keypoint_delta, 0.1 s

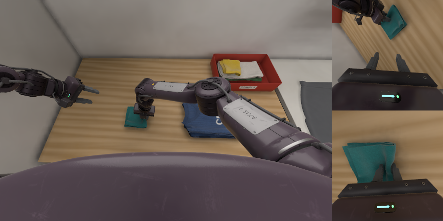R -132 727 339, -16 99 1, 98 16 -8, 24. L -334 498 335, 41 85 34, -65 53 -54, 50. Base. Head 0 62. Camera 747, 0 88 47, 100 0 0

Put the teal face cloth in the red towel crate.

R498504500506501500497499500 L500500501 B500500500
